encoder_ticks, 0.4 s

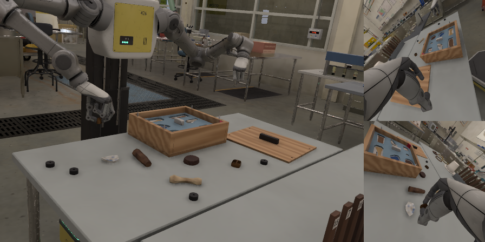R joints 45 95 -83 131 60 -17 10, 460 -354 147, 1 2 -100, 64 77 2, 3, tips 17 36 122, 19 64 124, 7 48 67, -11 47 60. L joints -17 55 31 127 92 -88 -37, 376 483 213, 0 0 -100, -58 82 0, 23, tips 15 -24 123, 17 -78 124, 7 -47 80, -11 -43 71. Torso joints 794. Base. Camera 1464 -913 529, -69 66 -30, 66 74 10
2558,3131,1100,3540,2735,1860,2163,3,17,36,122,19,64,124,7,48,67,-11,47,60,1850,2672,2401,3497,3093,1045,1627,23,15,-24,123,17,-78,124,7,-47,80,-11,-43,71,794,0,0,2048

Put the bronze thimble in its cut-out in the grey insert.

2542,2997,1166,3574,2585,1730,2308,0,17,44,120,20,57,121,7,48,67,-11,47,60,1850,2672,2402,3497,3094,1045,1627,23,15,-24,122,17,-78,124,7,-47,80,-11,-44,71,793,0,0,2048
